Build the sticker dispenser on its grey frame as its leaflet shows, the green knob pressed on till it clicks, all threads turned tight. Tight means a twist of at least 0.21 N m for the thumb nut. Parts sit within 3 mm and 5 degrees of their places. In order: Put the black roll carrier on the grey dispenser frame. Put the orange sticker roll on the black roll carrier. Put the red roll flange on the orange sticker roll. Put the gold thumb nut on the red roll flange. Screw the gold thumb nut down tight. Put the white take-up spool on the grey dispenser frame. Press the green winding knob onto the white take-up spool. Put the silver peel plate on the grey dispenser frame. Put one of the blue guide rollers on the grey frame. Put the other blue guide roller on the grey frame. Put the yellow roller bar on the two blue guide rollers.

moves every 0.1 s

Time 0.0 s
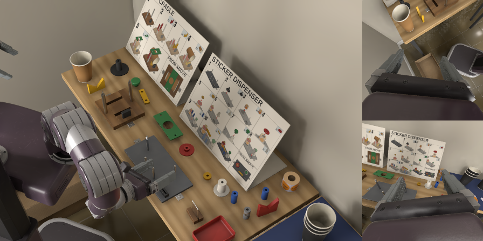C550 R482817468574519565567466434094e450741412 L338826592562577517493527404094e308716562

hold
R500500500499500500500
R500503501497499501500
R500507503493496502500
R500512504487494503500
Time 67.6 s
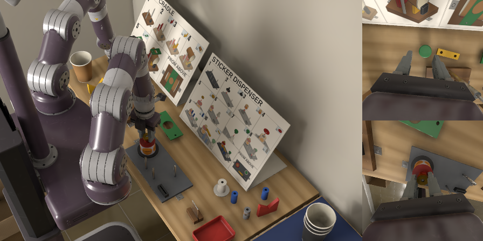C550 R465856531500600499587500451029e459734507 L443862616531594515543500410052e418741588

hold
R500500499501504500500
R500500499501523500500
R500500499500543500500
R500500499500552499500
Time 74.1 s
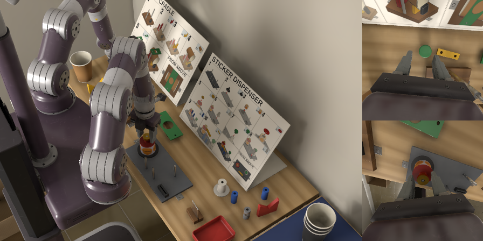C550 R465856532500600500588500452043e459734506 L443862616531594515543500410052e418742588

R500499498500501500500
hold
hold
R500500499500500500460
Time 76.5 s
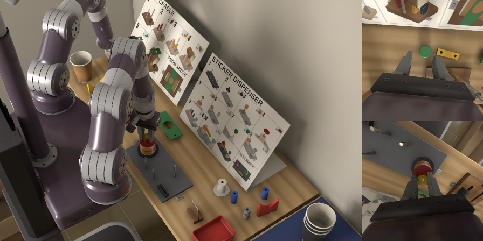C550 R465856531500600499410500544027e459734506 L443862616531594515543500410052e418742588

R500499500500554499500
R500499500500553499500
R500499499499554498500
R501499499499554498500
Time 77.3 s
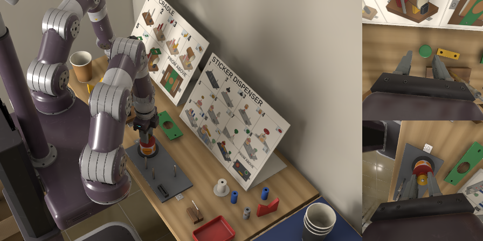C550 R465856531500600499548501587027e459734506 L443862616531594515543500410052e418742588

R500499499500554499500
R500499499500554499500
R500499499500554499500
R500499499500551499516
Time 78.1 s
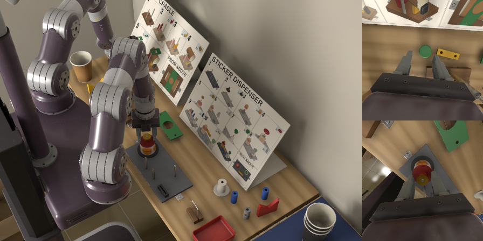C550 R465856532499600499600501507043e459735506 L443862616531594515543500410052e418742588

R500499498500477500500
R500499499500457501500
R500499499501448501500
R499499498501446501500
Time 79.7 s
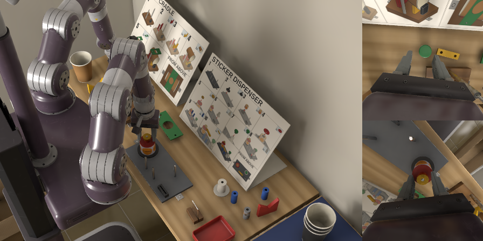C550 R465856531500600499400500499043e459735506 L443862616531594515543500410052e418742588

R500499499500447501500
R500499499500447501500
R500499498500446501500
R500500498501447501500
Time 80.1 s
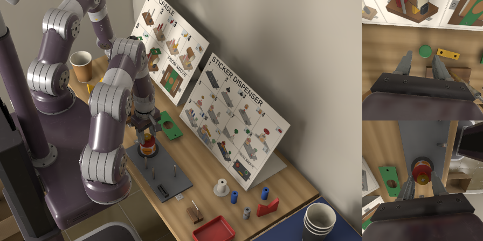C550 R465856531500600499425499434043e459735506 L443862616531594515543500410052e418742588

R500500499501447501500
R499499499501446500500
R499499499501446500500
R500499499500446501500
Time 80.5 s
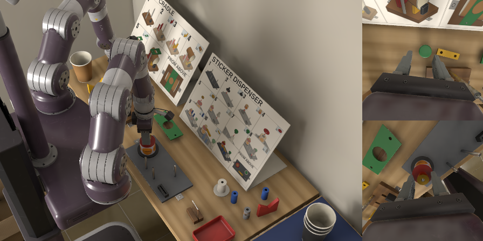C550 R465856531500600500506500400043e459735506 L443862616531594515543500410052e418742588

R500499498500447501500
R500499498500446501500
R500499499501446501500
R499500499501451501500
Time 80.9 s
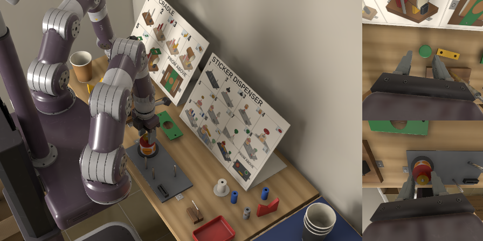C550 R465856531500600500570500428043e459735505 L443862616531594515543500410052e418742588

R499500499500469500500
R500499499500489500500
hold
hold
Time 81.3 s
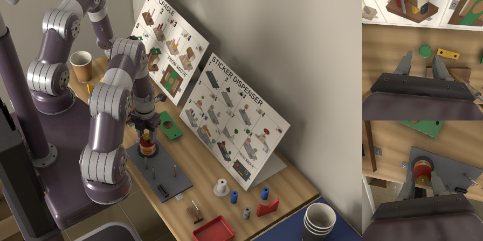C550 R465856532500600499587500450043e459735505 L443862616531594515543500410052e418742588

R500499498500500500460
R499500498500500500460
R499500499500500500463
hold
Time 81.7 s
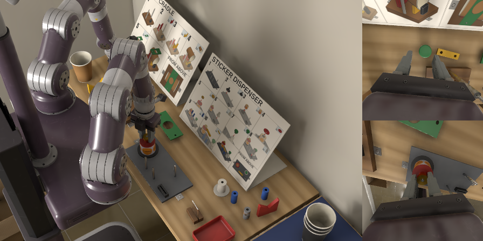C550 R465856531500600499587500450027e459735505 L443862616531594515543500410052e418742588

R500500499500504500500
R500500499500523500500
R500500499500544499500
R500500499500554499500
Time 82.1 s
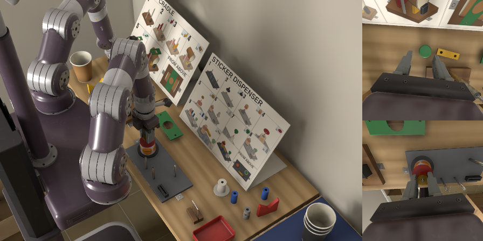C550 R465856531499600500557500418027e459735505 L443862616531594515543500410052e418742588

R500500499500555498500
R500500499499555498500
R500500499499554499500
R500500499499555499500
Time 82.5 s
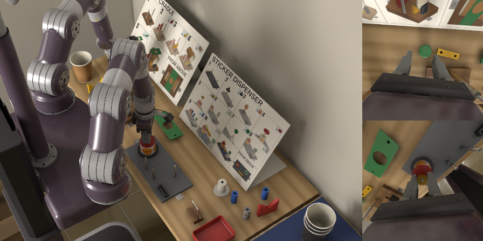C550 R465856531500600500477500403027e459735505 L443862616531594515543500410052e418742588

R500500499499555499500
R500500499499554499500
R500500499500554499500
R500500499500555499500
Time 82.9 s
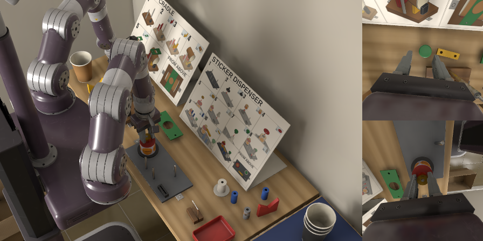C550 R465856531500600500413500451027e459735505 L443862616531594515543500410052e418742588

R500500500500555499500
R500500500499555499500
R500500500500555498500
R500500500500554498500
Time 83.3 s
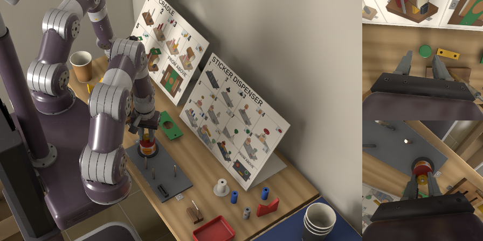C550 R465856531500600499405500531027e459735505 L443862616531594515543500410052e418742588

R500500500500554499500
R500500499500555499500
R500500499500551498516
R501500499499532498500
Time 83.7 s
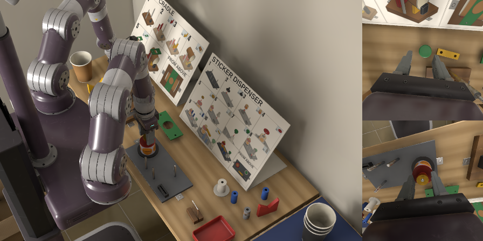C550 R465857531499600500448500585043e459735505 L443862616531594515543500410052e418742588

R500500499500511499500
R500499499500502500500
R500499498500496500500
R500499498500477500500
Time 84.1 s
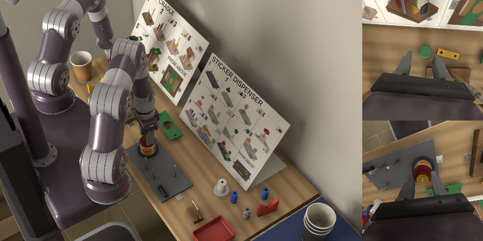C550 R465857531500600499450501587043e459735505 L443862616531594515543500410052e418741588

R499499499500456501500
R499499499500447501500
R500499499501449501500
R500499499501468501500
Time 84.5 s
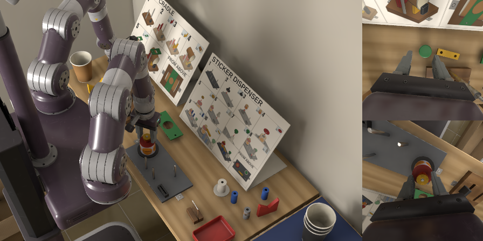C550 R465857531500600500405500532043e459735505 L443862616531594515543500410052e418742588

R500500498500489500500
hold
hold
R500499499500500500460
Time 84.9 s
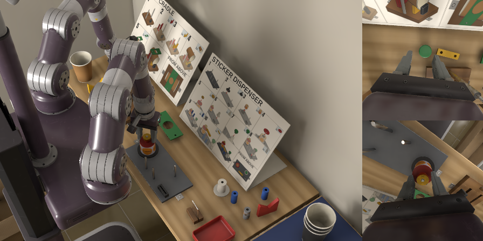C550 R465857531500600499404500529043e459735505 L443862616531594515543500410052e418742588

R500499499500500500460
R500499499500500500460
hold
R500499498500503500500
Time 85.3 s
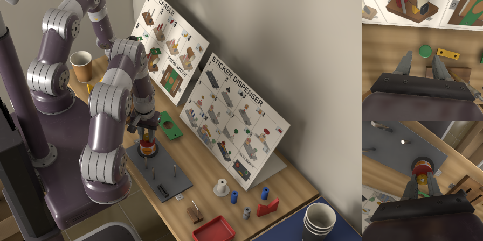C550 R465857531500600499404500529027e459735505 L443862616531594515543500410052e418742588

R500499498500516500500
R500499498500530499500
R500499498500536499500
R500499498500538499500
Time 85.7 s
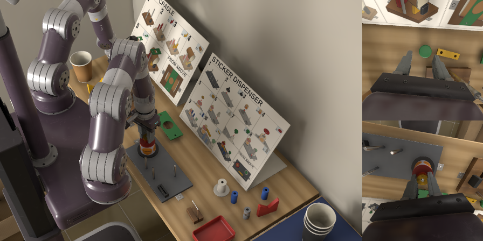C550 R465857531499600499426500567027e459735505 L444862616531594515543500410052e418741588

R500499499500538499500
R500499499500536499500
R500499499500531499500
R500499499499526499500
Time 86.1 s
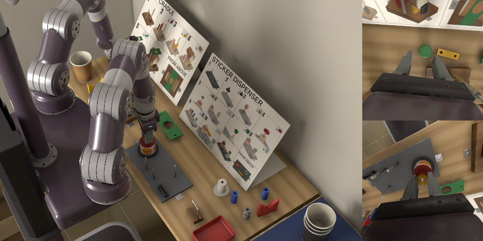C550 R465857531499600500468500595027e459735505 L443862616531594515543500410052e418742588

R500499499499523499500
R499499499499522499500
R499499499500523499500
R499499499500523499500
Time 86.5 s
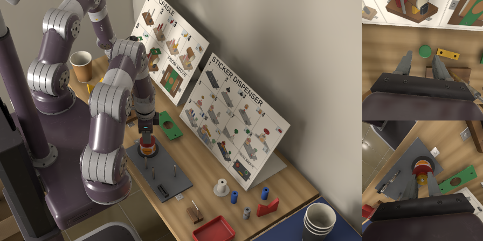C550 R465857531499600500502500600027e459735505 L444862616531594515543500410052e418742588

R499499499499522499500
R499499499499522499500
R499499499500523499500
R499499499500523500500
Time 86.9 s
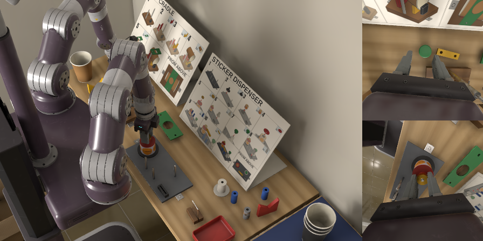C550 R465857531500600499536501593027e459735505 L444862616531594515543500410052e418742588

R499499499500522500500
R499499499500523500500
R499499499500523500500
R500499499500522499500
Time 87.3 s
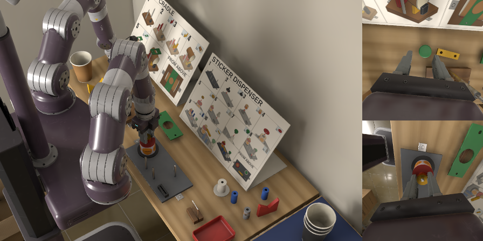C550 R465857531500600500565501576027e459735505 L444862616531594515543500410052e418742588

R500499499500517499500
R500499499500497500500
hold
hold
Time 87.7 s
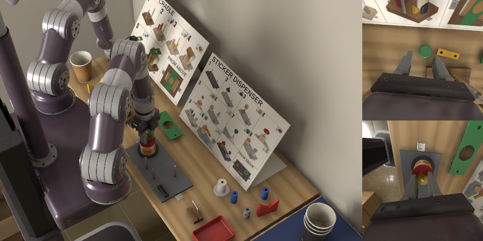C550 R465857531500600499567500574027e459735505 L443862616531594515543500410052e418742588

hold
hold
R499499499500508500500
R500499499500516500500
R500499499500513500500
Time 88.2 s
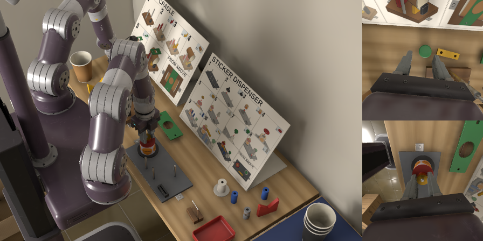C550 R465857531500600499574500567027e459735505 L444862616531594515543500410052e418742588

hold
hold
R500499499500501500516
hold
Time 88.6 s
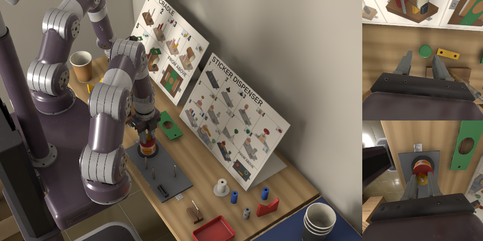C550 R465857531500600499577500564027e459735505 L443862616531594515543500410052e418742588

hold
hold
R499498498
R500488498501502500500
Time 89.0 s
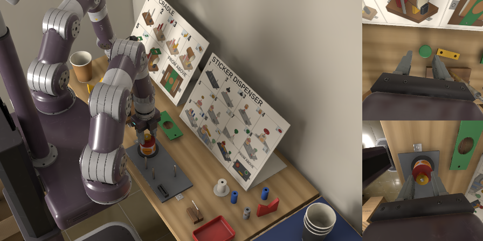C550 R465857531500600499577501564043e459735505 L443862616531594515543500410052e418742588

R503478496501504501500
R513478488502509502500
R523484480503515502500
R527491477503517502500
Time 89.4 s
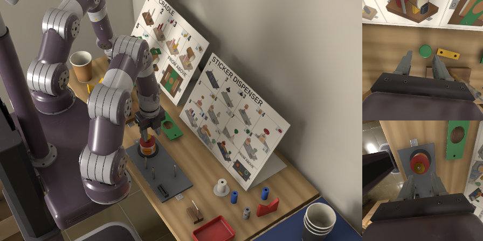C550 R469849528498600502583500555043e463727499 L443862616531594515543500410052e418742588

R527496477504517502500
R526499477504518501500
R525500478504518501500
R524501480504517501500
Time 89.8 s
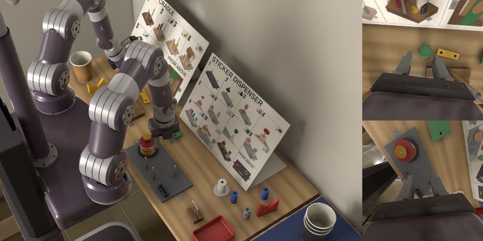C550 R482847518496599510596501528043e472725490 L443862616531594515543500410052e418742588

R525502480504518500500
R524502480504518500500
R524501480504518500500
R523501481504517499500
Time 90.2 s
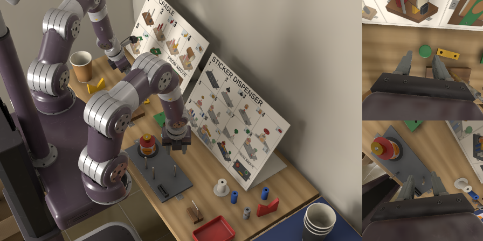C550 R493848509499599517600501502043e477727479 L443862616531594515543500410052e418742588

R523501481504517499500
R524501480504517499500
R525501480504518499500
R525501480503518498500
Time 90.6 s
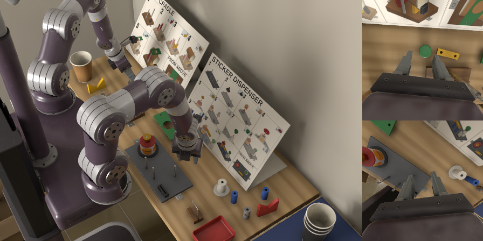C550 R504849501505597523597501475043e479730469 L443862616531594515543500410052e418742588

R526501479503518498500
R527501479504518498500
R528502478504517497500
R530504477503517497500
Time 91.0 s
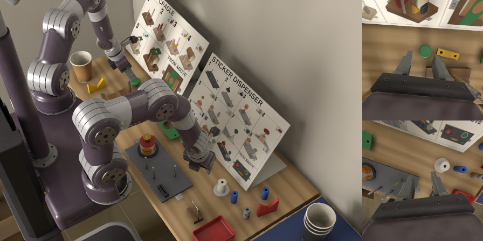C550 R514850493513596526588501453043e480733461 L443862616531594515543500410052e418742588

R530506478503517497500
R525510484502514498500
R518513490501510498500
R510509496501505498500
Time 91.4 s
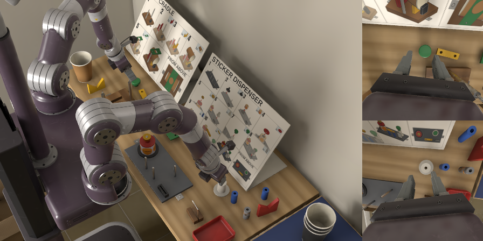C550 R527854485522594526575501434043e483739457 L444862616531594515543500410052e418742588

R504503499
R500500500
hold
hold
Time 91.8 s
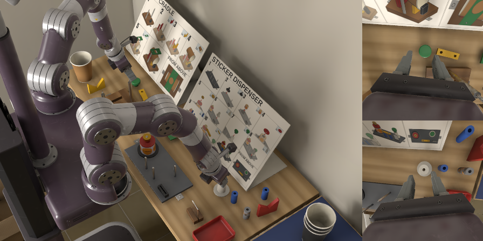C550 R528855485523594526574500433043e483741457 L443862616531594515543500410052e418742588

hold
hold
R503508501e509506504
R507517502
R509524504
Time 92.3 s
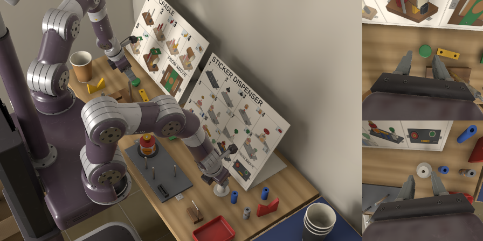C550 R529859486523594526574500433043e486744458 L443862616531594515543500410052e418742588

R509527506500500500500
R506524505
R504518504
R502510502
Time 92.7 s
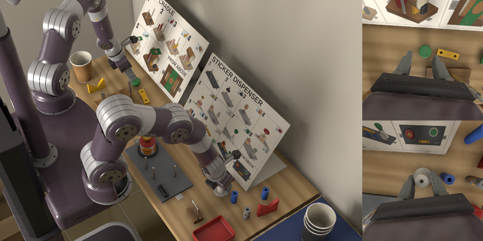C550 R533870488523594526574500433043e490754461 L444862616531594515543500410052e418742588

hold
R500500500
hold
hold
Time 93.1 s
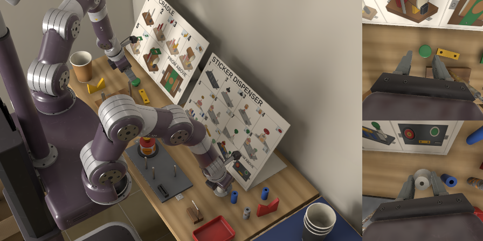C550 R533871489523594526574500433043e490755461 L443862616531594515543500410052e418742588

hold
R500499499500500500460
R499499499500500500460
R499499498500500500471
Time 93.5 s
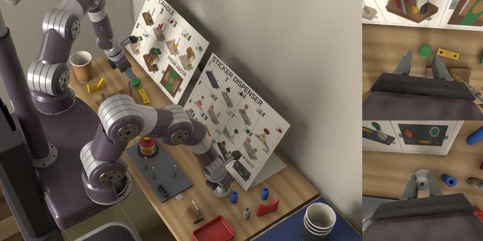C550 R533871489523594526574500433029e490755461 L443862616531594515543500410052e418742588

hold
R498494500500499500500
R495483501500497500500
R486474504500494500500
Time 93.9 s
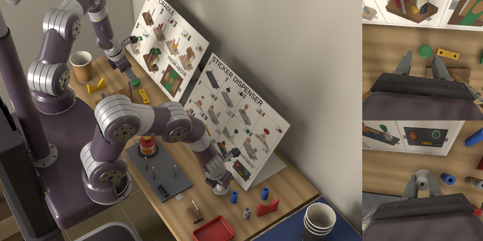C550 R532866489523594526576500435029e489752461 L444862616531594515543500410052e418742588

R473470508500490500500
R461471511500486501500e480469503 Le500500499
R455474513500484501500
R453476514500483501500
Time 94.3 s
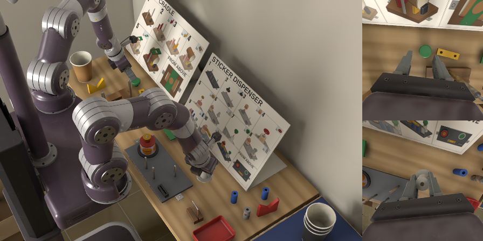C550 R515854495517594530588499452029e479739461 L443862616531594515543500410052e418742588

R453478515500482501500
R453480515501483501500
R453484514501485501500
R460492510500488501500
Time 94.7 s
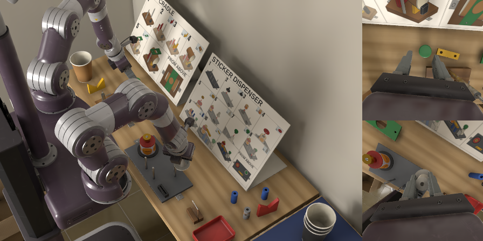C550 R497847501511594533596499471029e467731461 L443862616531594515543500410052e418742588

R474505506500492502500
R487510503500496502500
R496507500
R499502499
